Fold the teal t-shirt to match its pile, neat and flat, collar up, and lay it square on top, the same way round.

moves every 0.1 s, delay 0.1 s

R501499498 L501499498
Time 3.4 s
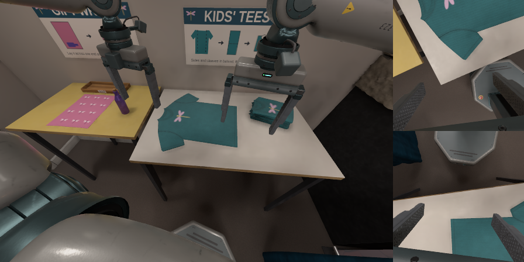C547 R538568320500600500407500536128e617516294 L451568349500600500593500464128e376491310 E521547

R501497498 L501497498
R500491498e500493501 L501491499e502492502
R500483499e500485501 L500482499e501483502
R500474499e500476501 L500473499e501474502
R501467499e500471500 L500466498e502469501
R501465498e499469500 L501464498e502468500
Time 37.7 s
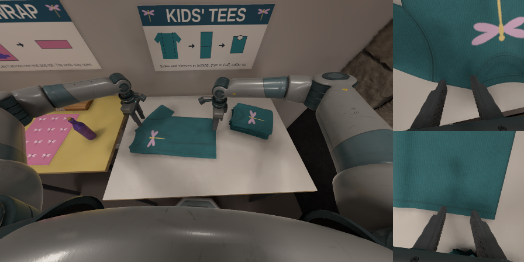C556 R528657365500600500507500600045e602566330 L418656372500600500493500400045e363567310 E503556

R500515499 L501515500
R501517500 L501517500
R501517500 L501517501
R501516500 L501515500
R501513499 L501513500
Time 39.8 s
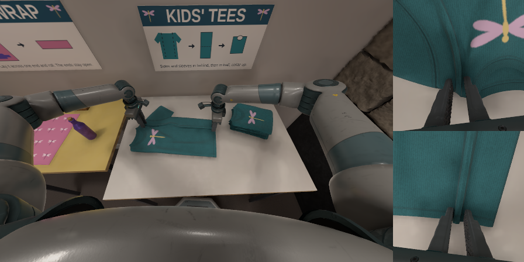C556 R527665366500600500507500600021e600571330 L418665373500600500493500400021e365571312 E503556

R502503498500500500494 L501502499500500500495
hold
hold
hold
hold
R501504499500500500494 L500502499500500501494
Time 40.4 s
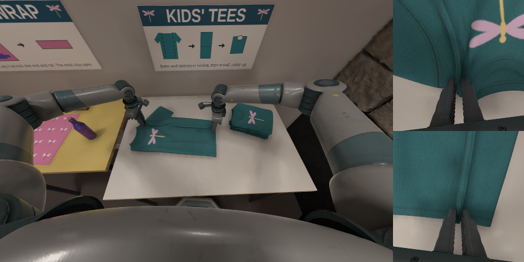C556 R527665366500600501507499600011e601571330 L419665373500600500493500400011e365571312 E503556

R501504499500500500494 L500502499500500501494
hold
hold
hold
R502503499500500500490
hold
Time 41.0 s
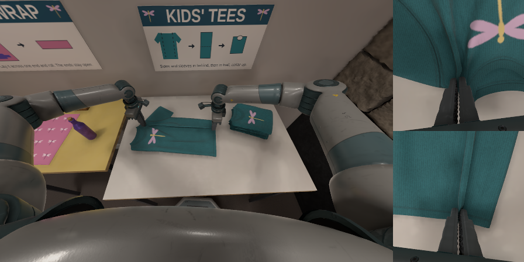C556 R527665366500600501507499600004e601572330 L418665373500600500493500400004e366571312 E503556

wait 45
R501498497 L500497496
R502493494 L500492494
R501488491 L500486491
R501483488 L500481488
R501479485 L499478485
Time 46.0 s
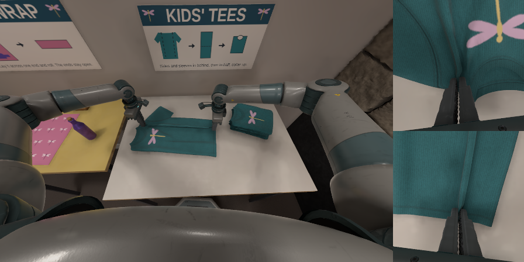C556 R528664364500600501507499600003e602571329 L418664371500600500493500400004e365571310 E503556

R501477482 L498477482
R501476480499500500500 L499476481
R500475478 L498475479e488487489
R500473477 L499473477e487485488
R500472475 L498472475
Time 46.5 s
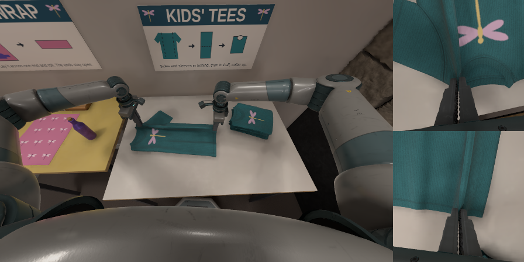C556 R528655358500600500507500600003e605566329 L418655365500600500493500400004e360566306 E503556

R501472473 L499471473
R500471472 L498470472
R499471472e505481500 L499470472
R499471471e504482500 L499470471
R499471472 L499471471
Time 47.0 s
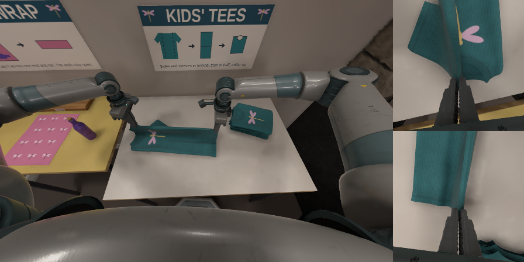C556 R527644348500600500507500600003e609560328 L417644355500600500493500400004e354561300 E503556

R500471471 L499471471
R500472472 L499472472
R500473472 L499473473
R499475474 L499475474
R499476475 L499476475
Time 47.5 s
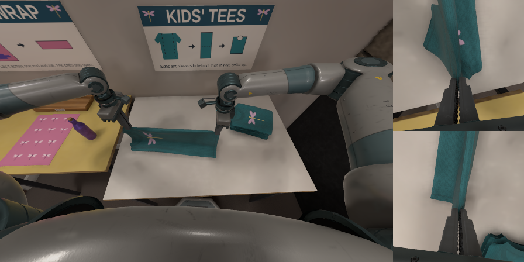C556 R526633337500600500507500600003e610553328 L416633344500600500493500400004e349556293 E503556

R499478477 L499477477
R500480478 L500480479
R500483481 L500482482
R501486485 L500485484
R501491489 L500490489
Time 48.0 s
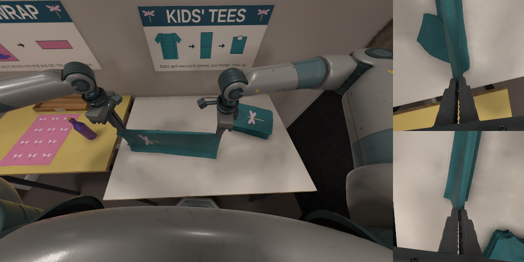C556 R526624328500600500507500600003e611549328 L415624336500600500493500400004e346553288 E503556

R501495494
hold
hold
hold
hold
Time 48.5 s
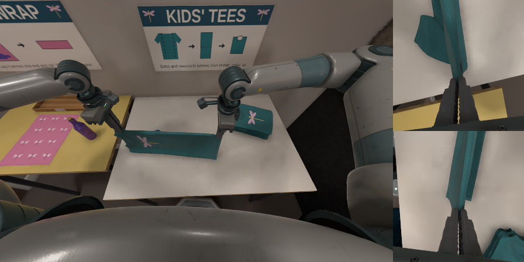C556 R526622326500600500507500600003e610547328 L415622333500600500493500400004e345552286 E503556

hold
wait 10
R501499498 L501498498
R500497491497500500500 L501497492497500500500
R500496484493500500500 L500496485493500500500
R499496479490500501500 L500495481490500501500
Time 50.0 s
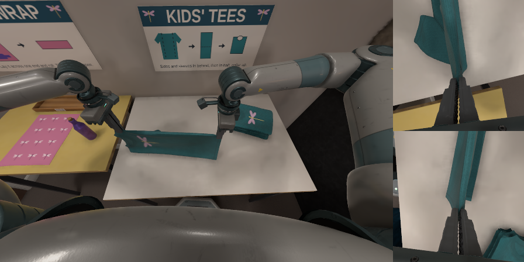C556 R526622325500600499507501600003e610547328 L415622333500600499493499400004e345552286 E503556

R500497478488500501500e501502500 L499496480489500501500
R500498480488500501500 L500497482489500501500
R500498481489500501500 L500498483489500501500
R500500483489500501500 L500499485489500501500
R500501485490500501500 L500501488489500501500
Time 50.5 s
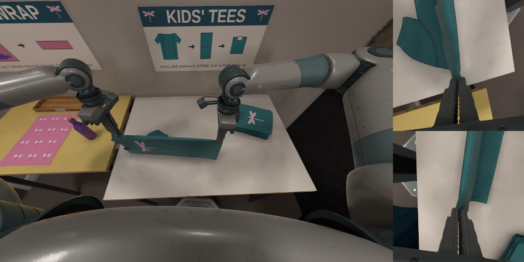C556 R525621318499599485507515599003e611548328 L415621326499599485493485401004e346552288 E503556

R501504492492500500500 L500503494492500501500
R501506500494500500500 L501506501495500501500
R502508507 L501508507497500500500
R502510511497500500500 L502510511497500500500
R502512513498500500500 L502512514497500500500
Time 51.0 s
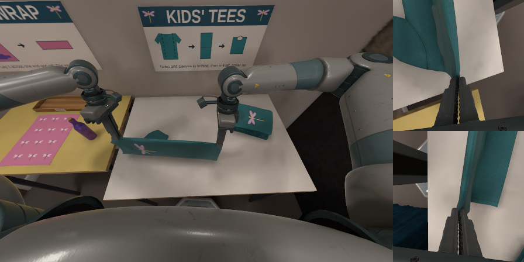C556 R525623315498597474506526596003e611552328 L415623324498597474494474404004e347554291 E503556

R502514515497500500500 L502513515497500501500
R502516517497500501500 L502515517497500501500e511505518
R502517518497500501500 L502516518497500501500e512505519
R502518519497500501500 L502517519497500500500
R502518520497500500500 L503518521497500500500
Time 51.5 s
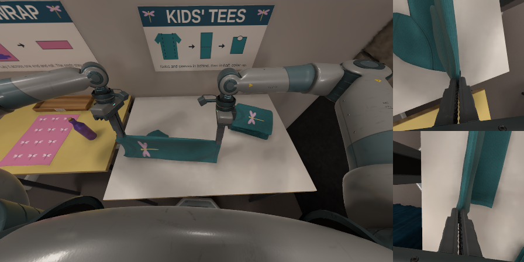C556 R525629322498595470506530595003e610556328 L415629330498595470494470405004e351556297 E503556

R502519521496500500500 L502519521497500500500
R502520522496500500500 L502520522497500501500
R503521523496500500500 L502520523496500501500
R503521524496500500500 L503520524496500501500
R503522524496500500500 L503521524496500501500
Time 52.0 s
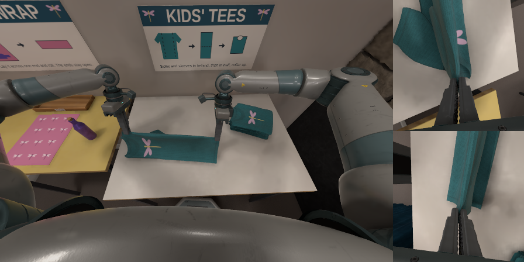C556 R526636331498593464506536593003e608561329 L416636339498593465494465407004e357559305 E503556

R503521524496500501500 L502521524496500501500
R503521524496500501500 L502521524496500500500
R502521523496500501500 L502521523496500500500
R502521523496500500500 L503521523496500500500
R502521523497500500500 L502520523497500501500
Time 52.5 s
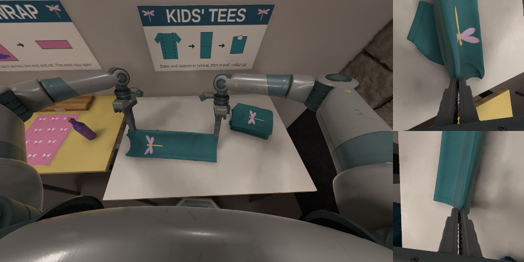C556 R527645341497591458506542591003e603567330 L416645349498591458494458409004e365564313 E503556

R502520522497500500500 L502520523497500501500e527510522
R503520522497500500500 L502519522497501501500
R503519520497500500500 L503518521497501501500
R503518520497500500500 L502517520497500501500
R502516519497500500500 L502516518497500501500
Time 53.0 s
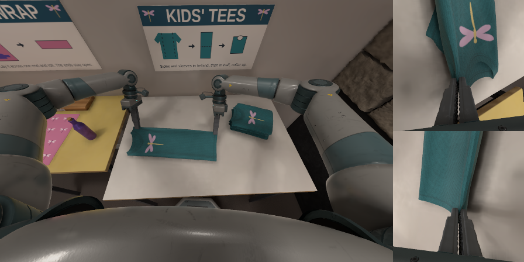C556 R527654350497588453506547588003e595573331 L417654359497588453494453412004e375569321 E503556

R501515517497500500500 L502515517
R501514515497500500500 L502514515498500500500
R502513513 L502513514498500500500
R502511512498500500500 L501510512498500500500
R502509510 L502508510498500501500
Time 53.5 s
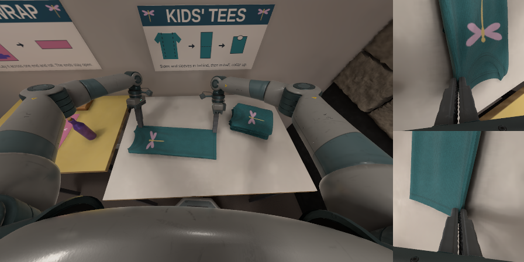C556 R528660357497586449506551586003e587577333 L417660366497586449494449414004e385574327 E503556

R502506506 L501505506
hold
hold
hold
hold
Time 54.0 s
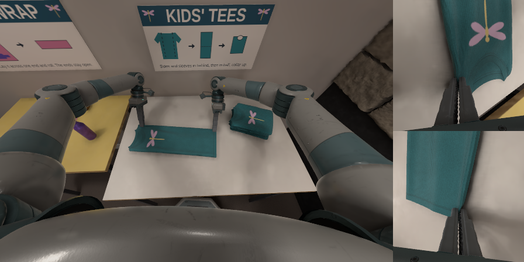C556 R528663360497585448506552585003e583579333 L418663369496585447495447415004e390576329 E503556

hold
hold
hold
L501498499
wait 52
R500494495 L500494495501500500500
R500489490502500500500 L500488490502500500500
R500482484503500500500 L499482484504500500500
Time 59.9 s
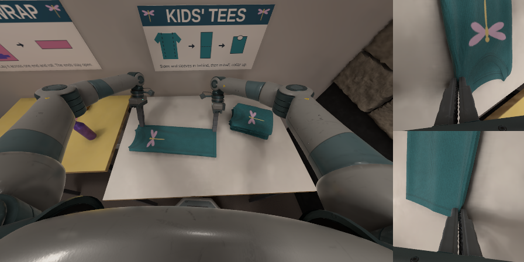C556 R528663360497585448506552585003e584579333 L418663369496585448495448415004e390575329 E503556

R500478480504500500500e522484499 L500477480504500499500
R499473477504500500500 L499473476505500499500
R499471475505500500500 L499471474505500499500e469480483
R499469472505500500500 L499468472505500500500e468481479
R499467470505500500500 L499466470505500500500e469478479
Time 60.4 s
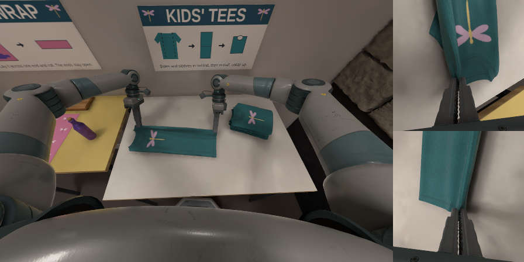C556 R527655353497588453506547588003e593572332 L417654361497588453494453412004e377570322 E503556

R499465469505500500500 L499464468506500500500e469481476
R499464468506500500500 L499463467506500499500
R499463468506500500500 L499463467506500499500
R499463468506500500500 L499463467506500499500
R499464468506500500500 L498463468506500499500
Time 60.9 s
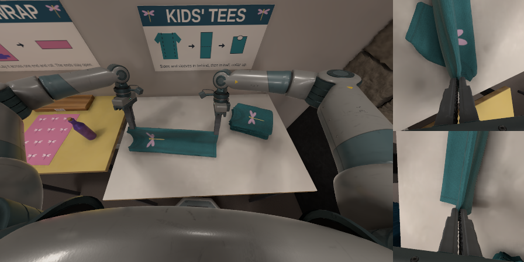C556 R526641341498592462506539592003e604563330 L416641350497592462494461408004e364561312 E503556

R499464469506500500500 L498464468506500500500
R500466470506500500500 L499465470505500500500
R500468471505500499500 L499467471505500500500
R500471474505500499500 L499470473504500499500
R500474476504500499500 L499473476504500499500
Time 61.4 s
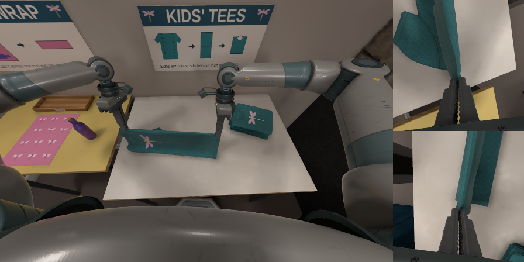C556 R526627329498595470506530595003e610554329 L416627338497595470494470405004e354555301 E503556

R500477480504500500500 L499477479504500500500
R500481483503500500500 L500480483503500500500
R501487489 L501486488
R501493494
hold
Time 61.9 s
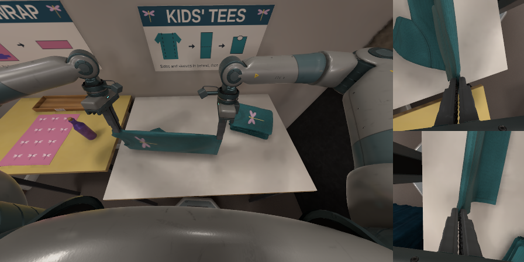C556 R525619322498597475506525597003e611548328 L415618330498597475493475403004e349552294 E503556

hold
hold
hold
hold
hold
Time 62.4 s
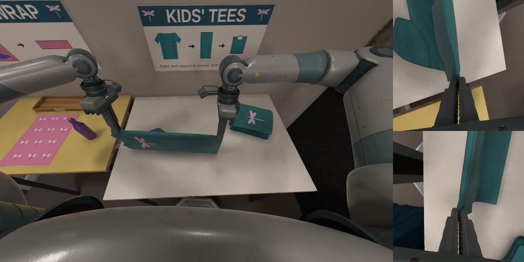C556 R525618321498597475506525597003e611548328 L415617329498597475493475403004e349551294 E503556

hold
hold
hold
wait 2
R501502502 L501502502
R501506505499500500500 L501505506499500500500
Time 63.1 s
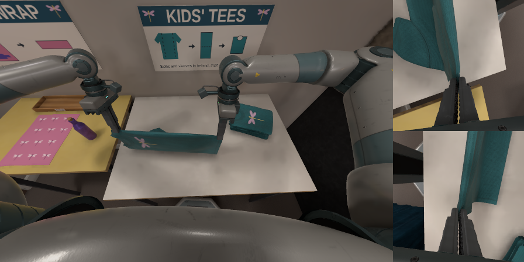C556 R525618321498597475506525597003e611548328 L415617329498597475493475403004e349551294 E503556

R502509509 L501509510
R502512512498500500500 L502511513498500500500e508502513
R502513515498500500500 L502513515498500501500
R502515516498500500500 L502514516498500501500
R502516518498500501500 L502516518497500501500
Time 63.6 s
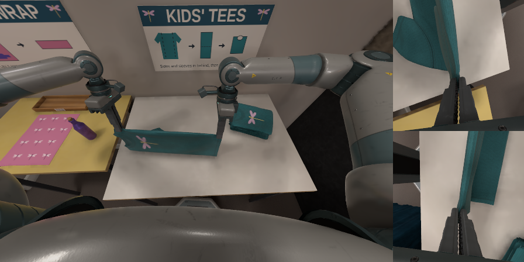C556 R526622325498596473506527596003e610551328 L415621333498596473493473404004e351552297 E503556

R502518519497500501500 L502517519497500500500
R502519521497500501500e495510502 L502519521497500500500
R503520522497500500500e492512503 L502520522497500500500
R503521523497500500500e489513504 L503521523497500501500
R503521524497500500500e489513504 L503522524497500501500
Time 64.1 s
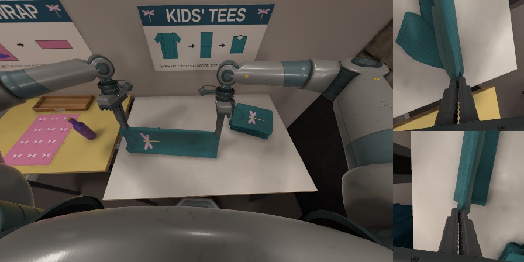C556 R526629333498595468506532595003e608555329 L416628342498595468494468405004e356555304 E503556

R503522525497500500500 L503522525497500501500
R503523525497500500500 L502522525497500500500
R503523525497500500500 L502523525496500500500
R502523525497500501500 L502523525496500500500
R502523525496500501500 L503523526496500501500
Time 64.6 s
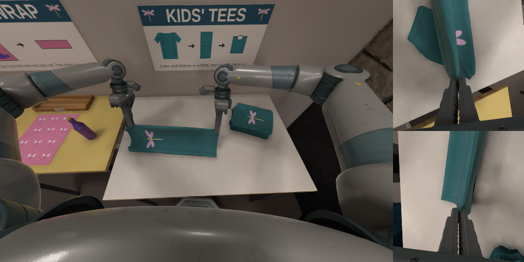C556 R527638343498593463506537593003e604561330 L416638352498593463494463407004e364560312 E503556

R503523525496500500500 L503523526497500501500
R503523525496500500500 L503522525497500501500
R503523525497500500500 L502522525497500501500
R502522524497500500500 L502521524497500501500
R502521523497500500500 L502521523497500501500
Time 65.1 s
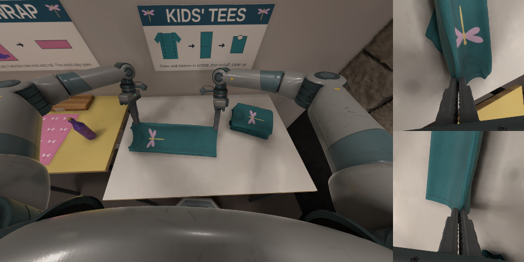C556 R527648354497590457506543590003e596567332 L417647363497590457494457410004e374566321 E503556

R502520522497500500500 L503520522497500500500
R502519521497500500500 L502519521497501500500
R503518520 L502518520e536511521
R502517518498500500500 L502516519498500501500
R503515517498500500500 L502514517498500501500
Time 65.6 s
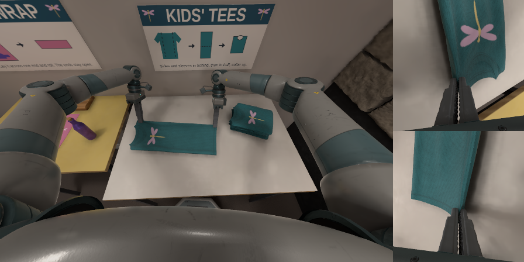C556 R528656363497588453506547588003e586573334 L418656372497588452494452412004e387571328 E503556

R502513515498500500500 L502513515498500501500
R502512512498500500500 L502511513
R501510510 L501510511499500501500
R501506506
hold
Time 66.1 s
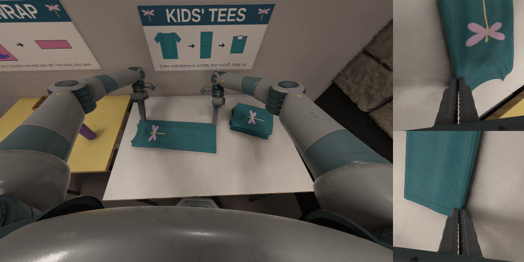C556 R528662369496586450506550586003e576577335 L418662378497586450494450414004e399575334 E503556

hold
hold
L501499499
hold
R501499499
